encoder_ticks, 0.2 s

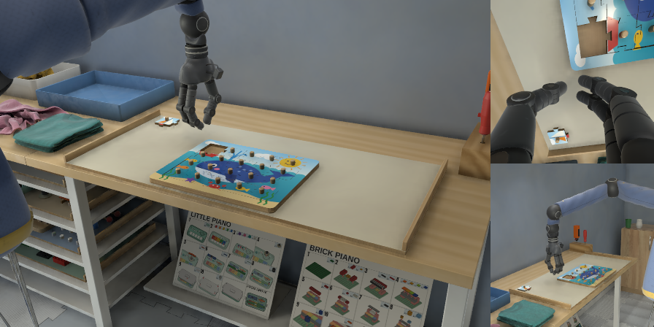R joints 103 9 -112 89 -71 14 -8, 784 87 77, -1 0 -100, -100 4 1, 17, tips 0 -20 177, 15 19 178, -15 19 178. Torso joints 604. Camera -133 -891 570, 67 60 -43, 65 -76 -4
3224,2152,776,3060,1242,2205,1953,17,0,-20,177,15,19,178,-15,19,178,604

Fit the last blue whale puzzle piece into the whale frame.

3218,2085,777,2991,1244,2220,1956,18,0,-21,177,15,20,178,-15,19,178,605
